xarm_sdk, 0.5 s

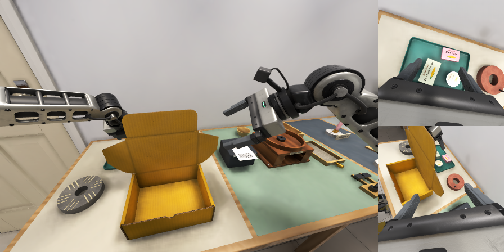R 415 -179 245, 48 59 -64, 88 -33 36, 110. L 614 153 124, 56 -1 -83, 5 -100 4, 91. Base. Camera 129 -15 429, 85 -15 -50, -17 -99 0
right.set_servo_cartesian([415.2, -178.6, 245.1, 151.1, -42.7, 90.1])
right.set_gripper_position(850)
left.set_servo_cartesian([614.0, 152.6, 123.6, 176.9, -33.8, 4.8])
left.set_gripper_position(703)
base.move(0.0, 0.0, 0.0)

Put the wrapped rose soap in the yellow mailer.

right.set_servo_cartesian([415.4, -178.8, 244.9, 151.1, -42.8, 90.0])
left.set_servo_cartesian([658.3, 110.2, 91.6, 179.7, -30.3, 3.4])
